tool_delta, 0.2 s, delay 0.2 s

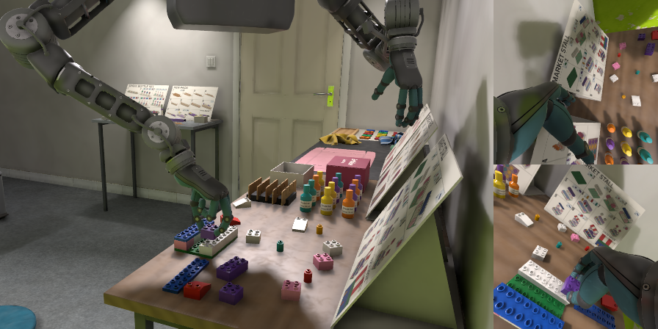R -72 325 816, 0 100 0, 92 0 -38, 25, tips 15 26 124, 23 67 125, 6 66 125, -10 42 56. L 348 82 999, -16 89 43, -30 -46 83, 96, tips 15 12 123, 21 -106 124, 4 -106 125, -13 -107 122. Base. Camera 390, 0 22 97, 100 -2 0

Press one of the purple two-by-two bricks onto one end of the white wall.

R499497503500499503485t504533487i498483495m500483493r500500501 L500500500 B500500500
